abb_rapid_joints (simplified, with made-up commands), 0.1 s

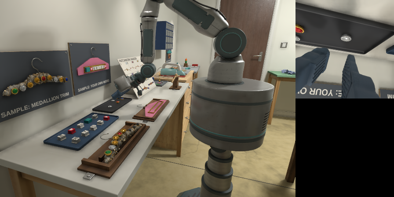R joints -24 48 131 -6 -51 10, 541 253 74, 68 40 -62, -40 91 14, 25. Torso joints 258. Base. Camera -224 865 350, 62 -73 -29, -76 -65 0
MoveAbsJ [-24.3,48.4,131.0,-6.1,-51.2,10.4], v10, fine, tool0;
g_MoveTo 25.1;
Set_torso [257.6];
Set_base [0.0,0.0,0.0];

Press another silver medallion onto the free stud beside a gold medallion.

MoveAbsJ [-23.7,48.6,129.9,-8.2,-49.9,10.5], v100, fine, tool0;
Set_base [0.0,0.1,0.0];
